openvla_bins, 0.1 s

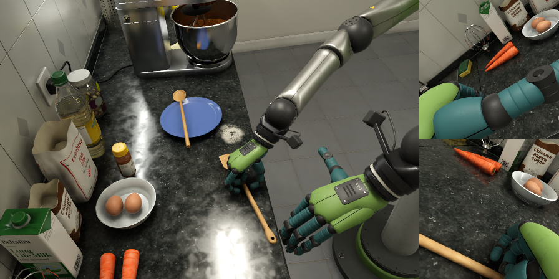R 91 136 882, 6 89 45, -95 19 -24, 15, tips 17 26 106, 17 69 108, 6 44 74, -10 40 66, -22 39 59. L 188 155 589, -4 73 68, 99 -8 15, 76, tips 123 -15 39, 21 -106 124, 4 -106 125, -13 -107 122, -29 -103 103. Camera 1614, -9 -72 -69

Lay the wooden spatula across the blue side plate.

128 128 128 128 128 128 30 129 130 128 128 125 128 128 128 128 128 128 128 128 128 128 128 128 128 128 128 128 203 128 128 128 128 128 128 128 128 128 128 128 128 128 128 128
